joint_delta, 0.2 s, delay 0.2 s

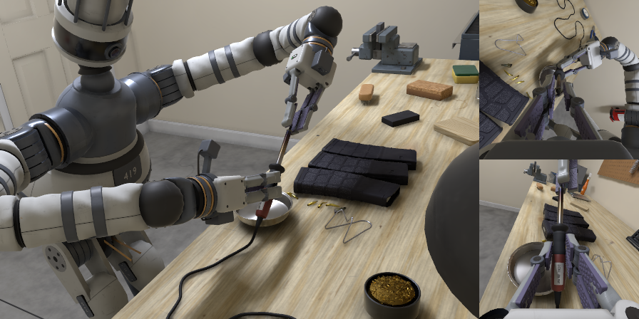R joints 120 56 77 102 -21 -33 93, 478 -65 80, 23 92 -30, 95 -14 29, 20. L joints 123 38 98 78 -45 -71 7, 484 50 157, 4 -79 -61, -58 -51 63, 14. Torso joints 402. Camera 853 -731 499, -48 76 -43, 86 50 -9

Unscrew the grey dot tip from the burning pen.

R501477503450522435509480 L451495589512438468029500
